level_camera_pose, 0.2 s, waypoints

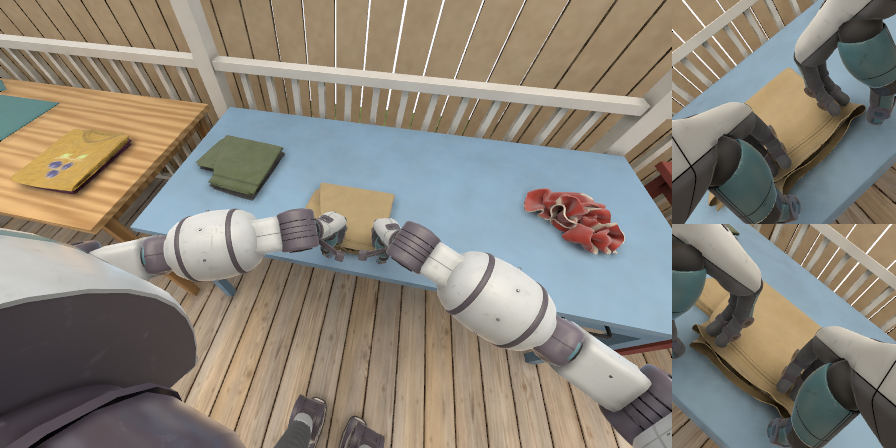R 129 667 369, -2 100 -1, -1 1 100, 35, tips 22 30 153, 30 86 154, 6 86 155. L -9 667 388, 2 100 -1, -43 0 -90, 35, tips 21 -30 153, 30 -86 154, 6 -86 155. Base. Head 22 55. Camera 1507, 0 82 57, 100 0 0
R532667342498600499499501600035t500500500i500500500m500500500 L498667347502600499457500410035t500500500i500500500m500500500 B500500500 E500500

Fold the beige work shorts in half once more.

R532668340500600497499503600035m500499500 L497668345499600497457497410036t500501500
